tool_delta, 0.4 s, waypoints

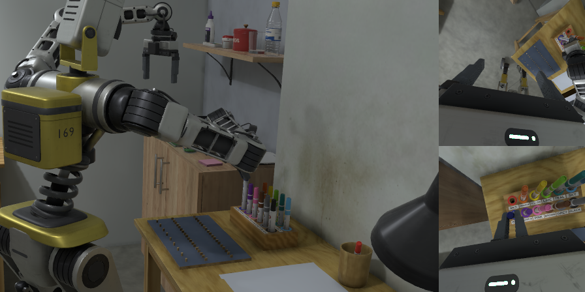R 109 485 1656, 45 87 19, 38 0 -93, 13. L -184 200 1764, 0 100 0, 81 0 -58, 110. Base. Camera 1400, 1 23 97, 100 -6 0

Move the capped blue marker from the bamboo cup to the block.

R485500528500500500487
